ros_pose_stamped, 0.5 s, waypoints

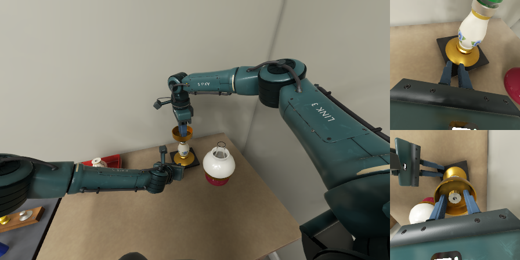R 587 -161 165, 0 0 -100, 100 -4 0, 41. L 542 -110 27, 67 -44 -60, -55 -84 0, 16. Base. Camera 110 -32 533, 76 -29 -59, -36 -93 0
right_pose: {position: {x: 0.5872, y: -0.1605, z: 0.1654}, orientation: {x: 0.722, y: 0.692, z: -0.001, w: 0.002}}
right_gripper: {position: 0.0407}
left_pose: {position: {x: 0.5417, y: -0.1096, z: 0.0272}, orientation: {x: 0.857, y: -0.255, z: 0.429, w: 0.127}}
left_gripper: {position: 0.0159}
base: {forward: 0.0000, left: 0.0000, turn_left: 0.000}

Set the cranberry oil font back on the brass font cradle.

right_pose: {position: {x: 0.5746, y: -0.1832, z: 0.2148}, orientation: {x: 0.722, y: 0.692, z: -0.001, w: 0.001}}
left_pose: {position: {x: 0.4911, y: -0.1091, z: 0.0418}, orientation: {x: 0.831, y: -0.289, z: 0.448, w: 0.163}}
left_gripper: {position: 0.0559}
